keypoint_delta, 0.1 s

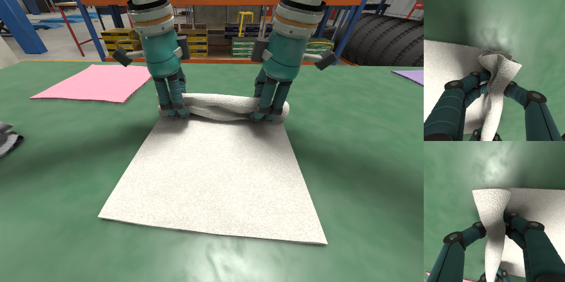R 98 189 297, -11 99 13, -1 13 -99, 5, tips 0 -10 142, 12 11 144, -12 11 144. L -66 188 312, 12 99 12, 3 -13 99, 6, tips 0 12 142, 12 -12 145, -12 -11 144. Base. Head 0 43. Camera 1037, 0 68 73, 100 0 0

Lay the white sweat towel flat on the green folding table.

R503499479495491527495496538t500515492i500488495m500489495 L498500479505490527505494540t500485492i500514495m500512495 B500500500
